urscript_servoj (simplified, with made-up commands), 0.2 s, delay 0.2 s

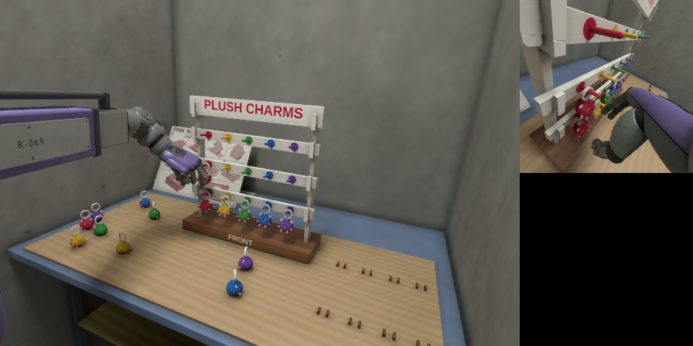R joints -19 86 93 -41 -73 108, 704 100 196, 34 8 -94, 28 -96 2, 46, tips 15 17 122, 24 78 123, 6 78 123, -8 31 79, -18 32 70. Torso joints 695. Base. Camera 16 -500 515, 84 46 -30, 49 -87 4
servoj([-0.3321, 1.5053, 0.093, -0.7182, -1.2728, 1.8767])
rq_move(128)
set_thumb([0.015, 0.017, 0.122])
set_index([0.024, 0.078, 0.123])
set_middle([0.006, 0.078, 0.123])
set_ring([-0.008, 0.031, 0.079])
set_little([-0.018, 0.032, 0.070])
set_torso([0.695])
set_base([0.000, 0.000, 0.0000])

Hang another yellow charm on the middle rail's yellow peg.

servoj([-0.4696, 1.4717, 0.049, -0.7104, -1.2750, 1.7092])
rq_move(127)
set_middle([0.006, 0.079, 0.123])
set_ring([-0.008, 0.031, 0.077])
set_little([-0.017, 0.032, 0.071])
set_base([0.000, 0.000, -0.0001])
